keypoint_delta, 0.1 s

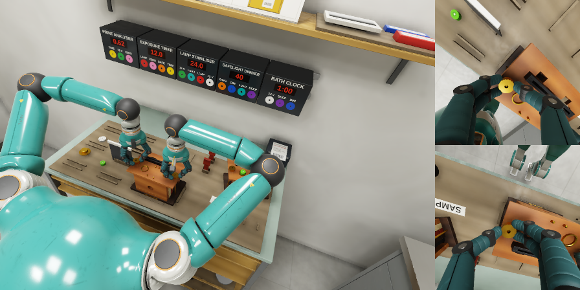R -68 671 537, 0 100 0, -100 0 -3, 15, tips 0 -17 145, 12 15 145, -12 16 146. L -226 672 595, 0 100 0, 95 0 32, 16, tips 0 17 145, 12 -17 146, -12 -15 145. Base. Camera 823, 9 68 73, 99 -13 0

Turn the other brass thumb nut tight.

R499500500484500492517500510t500510496i500494498m500492497 L499500499489499485514499514t500490496i500510497m500506498
